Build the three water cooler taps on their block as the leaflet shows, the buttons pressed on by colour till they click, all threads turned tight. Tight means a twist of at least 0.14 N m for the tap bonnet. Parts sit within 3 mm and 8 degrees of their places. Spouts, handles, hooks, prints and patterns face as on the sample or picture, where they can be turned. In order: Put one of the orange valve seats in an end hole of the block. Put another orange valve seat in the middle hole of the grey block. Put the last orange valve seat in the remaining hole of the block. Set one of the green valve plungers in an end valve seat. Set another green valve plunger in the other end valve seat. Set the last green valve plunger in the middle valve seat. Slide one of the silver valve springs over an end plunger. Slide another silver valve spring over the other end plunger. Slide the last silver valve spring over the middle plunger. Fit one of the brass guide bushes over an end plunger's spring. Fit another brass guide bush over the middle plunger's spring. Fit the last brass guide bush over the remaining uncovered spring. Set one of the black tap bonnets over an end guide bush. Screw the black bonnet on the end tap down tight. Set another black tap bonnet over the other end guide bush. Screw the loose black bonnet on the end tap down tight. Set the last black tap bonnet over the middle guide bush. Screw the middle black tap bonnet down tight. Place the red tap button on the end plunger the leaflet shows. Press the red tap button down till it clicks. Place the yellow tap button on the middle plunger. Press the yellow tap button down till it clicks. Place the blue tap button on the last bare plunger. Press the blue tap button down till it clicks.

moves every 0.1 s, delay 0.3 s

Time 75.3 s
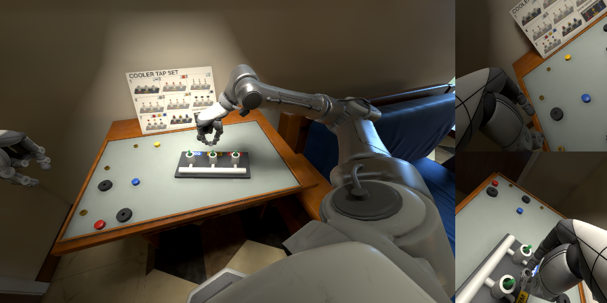C544 R489594357499600500400499493004t516537634i517565635m507549568r489546561e598564351 L394572304500600500525500403016t515472634i516426635m507454579r489456571e357525204

hold
hold
hold
R501506500
R501511500
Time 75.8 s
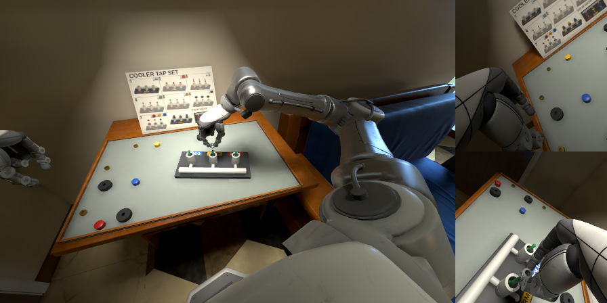C544 R490594356500600500400500493004t516537634i517565635m507549568r489546561e599564350 L394572304500600500525500403016t515472634i516426635m507454579r489456571e357525204

R501511500
R501510499
R500512498
R500513498t500508498i501492498
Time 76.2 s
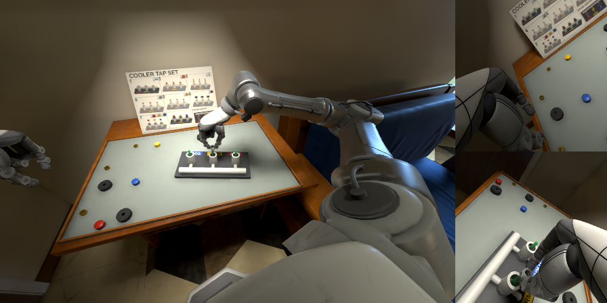C544 R490598356500600499400500493004t516537634i517565635m507549568r489546561e600566350 L394572304500600500525500403016t515472634i516426635m507454579r489456571e357525204

R500511499t500503499i500497499
R500507499t500499500i500501500
R500503499
Rt500499500i500501500
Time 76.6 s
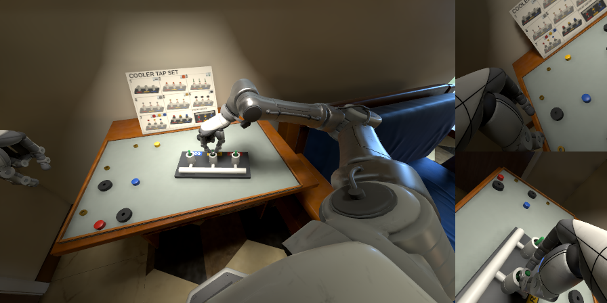C544 R490603356500600499400500493004t516537634i517565635m507549568r489546561e600569349 L394572304500600500525500403016t515472634i516426635m507454579r489456571e357525204

hold
Rt500497500i500503500
Rt499493500i500506500m500499503r500499503
Rm500499504r500499506
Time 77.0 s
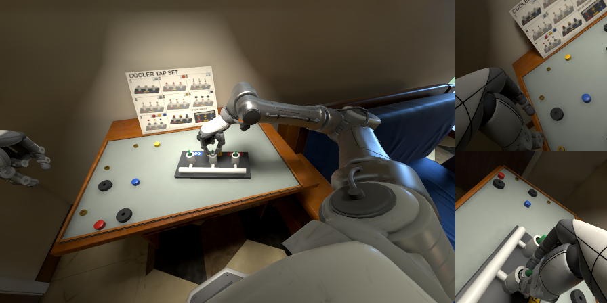C544 R489605356500600499400500493007t516535634i517567635m507549568r489546561e600570349 L394572304500600500525500403016t515472634i516426635m507454579r489456571e357525204

Rm500499508r500499506
Rm500500505r500499506
Rm499501504r500499505
Rm499500502 Lt499504501i499495501
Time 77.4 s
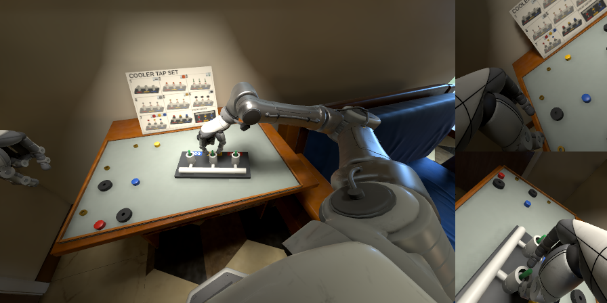C544 R489605356500600499400500493015t515529634i517573635m507548571r489545565e600570349 L394572304500600500525500403016t515472634i516426635m507454579r489456571e357525204

Rm500500502r500499502 Lt497515502i499482502
Rm500500502 Lt495528501i499470501
Rm500500502 Lt495532498i501471498
Rm500500502 Lt496524497i501480497
